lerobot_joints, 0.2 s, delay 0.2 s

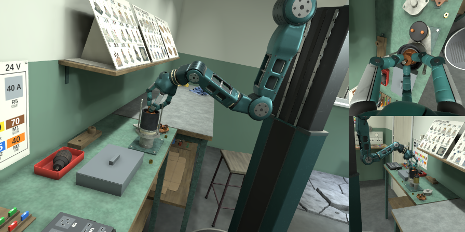R joints 23 -2 118 -33 -59 -148, 425 -240 190, 25 -35 -90, -53 73 -43, 21, tips 0 -17 151, 18 10 152, -17 10 152. Torso joints 812. Base. Camera 749 623 462, -42 -85 -31, -90 39 18
{"j1.pos": 23.5, "j2.pos": -2.3, "j3.pos": 118.3, "j4.pos": -32.9, "j5.pos": -58.6, "j6.pos": -147.6, "grip.pos": 14, "thumb_x.pos": 0.0, "thumb_y.pos": -16.6, "thumb_z.pos": 151.0, "index_x.pos": 18.0, "index_y.pos": 10.4, "index_z.pos": 151.6, "middle_x.pos": -16.9, "middle_y.pos": 9.8, "middle_z.pos": 151.6, "t1.pos": 812.4, "forward.pos": 0.0, "left.pos": 0.0, "turn_left.pos": 0.0}

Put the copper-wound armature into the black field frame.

{"j1.pos": 23.5, "j2.pos": -2.3, "j3.pos": 118.0, "j4.pos": -32.9, "j5.pos": -58.5, "j6.pos": -147.5, "grip.pos": 28, "thumb_x.pos": 0.0, "thumb_y.pos": -30.9, "thumb_z.pos": 152.3, "index_x.pos": 25.3, "index_y.pos": 14.6, "index_z.pos": 152.1, "middle_x.pos": -24.4, "middle_y.pos": 13.6, "middle_z.pos": 152.1, "t1.pos": 812.2, "forward.pos": 0.0, "left.pos": 0.0, "turn_left.pos": 0.0}
